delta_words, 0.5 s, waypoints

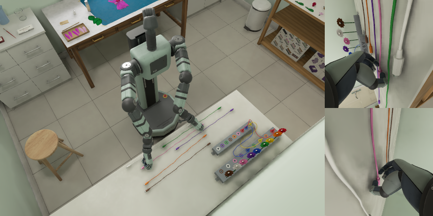R -164 1568 446, -52 76 -39, 59 -1 -81, 12, tips 14 22 90, 14 57 91, 5 37 62, -9 34 55. L 252 1568 750, 58 75 32, -47 -1 88, 12, tips 14 -22 91, 14 -57 91, 5 -36 62, -9 -34 55. Base. Camera 1570, -2 86 50, 100 3 0

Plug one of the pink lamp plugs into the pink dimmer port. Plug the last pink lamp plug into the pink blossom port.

R down 1 close 8t501505500i501495500m500500500r500500500 L down 1 tipaway 0 close 7t501495500i501504501m500500500r500500499 B500500500
